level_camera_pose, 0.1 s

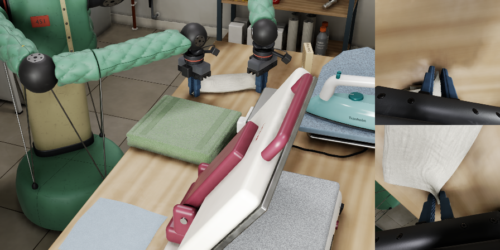R 3 945 1613, 0 100 0, 71 0 -70, 12. L 233 945 1633, 0 100 0, -67 0 -74, 14. Camera 957, -1 56 83, 100 2 0
R501736653500600500571500430012 L558736658500600500433500426014

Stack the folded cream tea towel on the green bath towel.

R501737653500600500571500429005 L558736658500600500433500426007
